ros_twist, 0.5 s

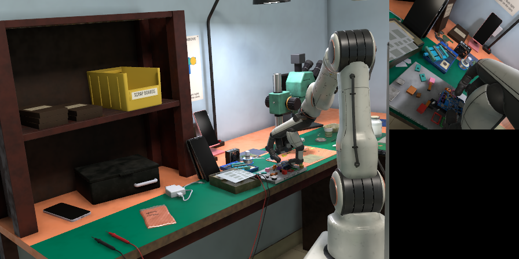R 398 -384 27, 1 1 -100, 96 -28 1, 22, tips 24 37 155, 24 97 157, 9 64 89, -15 61 79, -31 60 72. Camera -201 1183 560, 52 -83 -22, -86 -51 -8

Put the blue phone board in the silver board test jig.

twist: {linear: {x: 0.000, y: 0.000, z: -0.018}, angular: {x: 0.00, y: 0.00, z: 0.00}}
gripper: {position: 0.007}
thumb: {thumb_x: 0.000, thumb_y: 0.000, thumb_z: 0.000}
index: {index_x: 0.000, index_y: 0.000, index_z: 0.000}
middle: {middle_x: 0.000, middle_y: 0.000, middle_z: 0.000}
ring: {ring_x: 0.000, ring_y: 0.000, ring_z: 0.000}
little: {little_x: 0.000, little_y: 0.000, little_z: 0.000}
